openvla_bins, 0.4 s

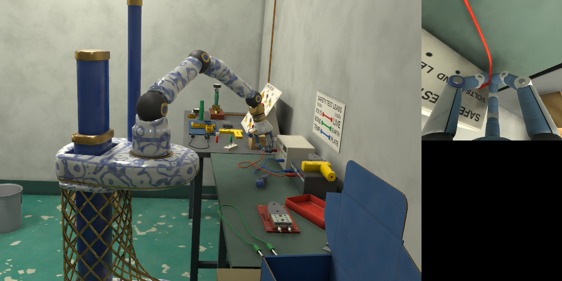R 269 45 2025, 31 92 26, -23 -19 96, 1, tips 0 -12 144, 7 2 141, -2 5 143. Base. Camera 573, 5 -97 -25

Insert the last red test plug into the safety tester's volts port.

126 129 129 128 128 128 22 128 127 130 130 130 131 126 129 131 128 128 128
